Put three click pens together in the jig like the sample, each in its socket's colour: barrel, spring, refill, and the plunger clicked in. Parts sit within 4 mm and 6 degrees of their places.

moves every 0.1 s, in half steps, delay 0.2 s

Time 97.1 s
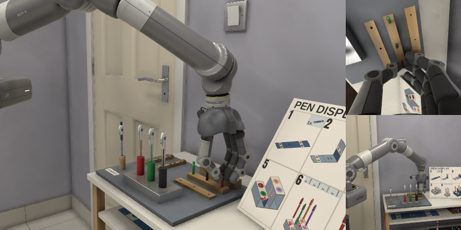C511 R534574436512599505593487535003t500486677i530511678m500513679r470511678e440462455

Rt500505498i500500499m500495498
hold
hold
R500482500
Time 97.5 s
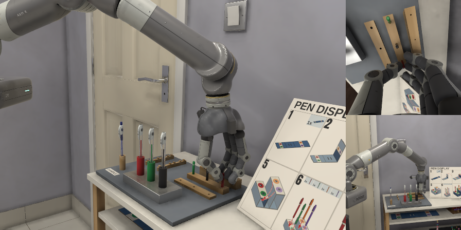C511 R534574436512599505593487535002t500487676i530509677m500513679r470509678e440462455

R498460501500502500500
R489444505500516500500
R480438509500532500500
R473428512500548500500
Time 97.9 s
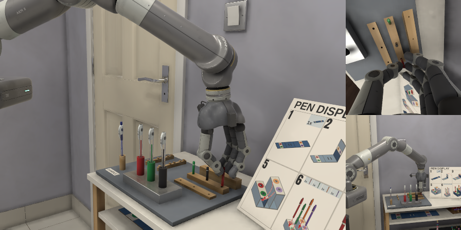C511 R533567437513599504594487530002t500487676i530510677m500513679r470509678e438457457

R465418515500558500500
R462414517501562502500
R462414517501562502500
R463416516501562502500
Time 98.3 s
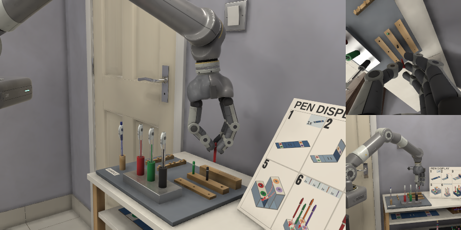C511 R526550440514599499598486490002t500487676i530510677m500513679r470509678e430440465

R459418516501562502500
R453430517501560502500
R446444515501556502500
R432464515499548503500
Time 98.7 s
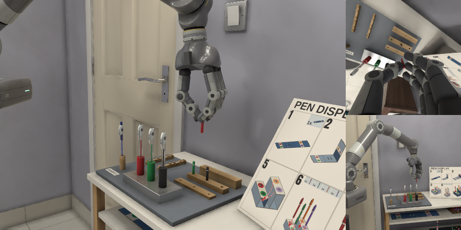C511 R517533443512599493583486446002t500487676i530510677m500513679r470509678e421427475

R421480513499540503500
R413492512501534502500
R413500510501532502500
R414504509499532503500
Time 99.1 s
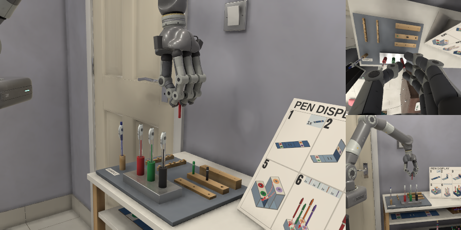C511 R500527446510599490561486422002t500487676i530510677m500513679r470509678e409417482

R420504511499530503500
R437504510501522502500
R459502505501514502500
R480502500499508503500
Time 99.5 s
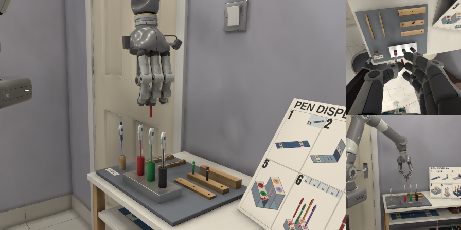C511 R483528448507599488543486411002t500487676i530510677m500513679r470509678e397410485

R494502501
hold
R500500500500500500500
hold
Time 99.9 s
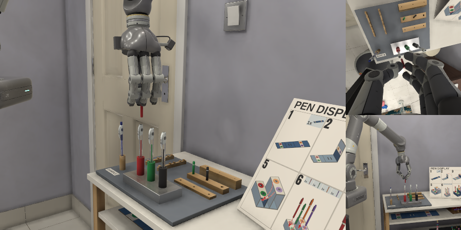C511 R480528448506599488540486409002t500487676i530510677m500513679r470509678e396410485

hold
hold
R497510503
R495520509497500499500
R497524508497500497500
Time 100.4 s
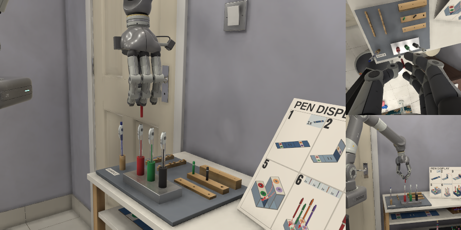C511 R480529448506599488540486409002t500487676i530510677m500513679r470509678e396410485

R498522505
R498518501
R500518500
R500524500
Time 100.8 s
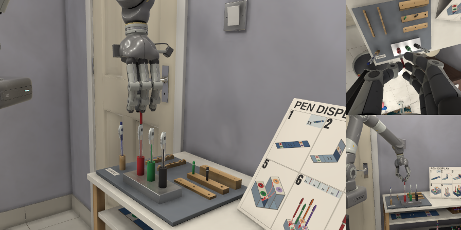C511 R480534450507599486540485410002t500487676i530510677m500513679r470509678e397410486

R500528500
R500532500
R500530500
R498518501
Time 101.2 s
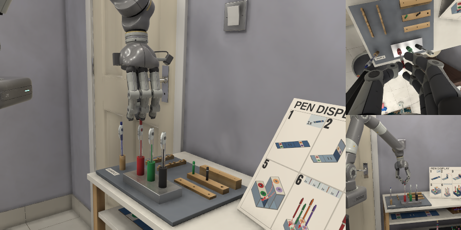C511 R480540450507599486540485410002t500487676i530510677m500513679r470509678e401412486

hold
hold
hold
Rt500502499m500496498
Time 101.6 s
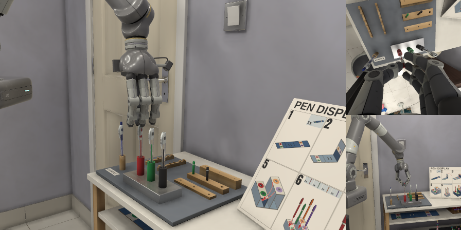C511 R480542450507599486540485410002t500487676i530510677m500513679r470509678e402413486

R500498500t500501500m500499500
R500496500t500499500i500501500m500501500r500501500
R499496498501500502500t500498500i500503500m500502500r500503500
R501492497509498505500t500496500i500504500m500503500r500504500
R503486497519494509500t500495500i500505500m500504500r500505500
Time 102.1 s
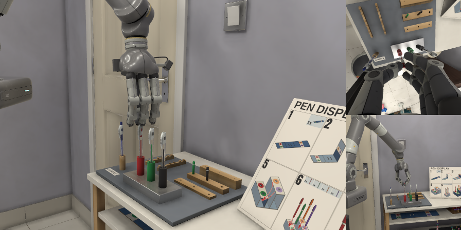C511 R480542450507599486540485410005t500486677i530510677m500514680r470509678e402413486

R503482492519494509500m500503499r500506500
R504480489513498505500i500503501
R505486496508500503500t500498499m500500499
R501494497t500499499
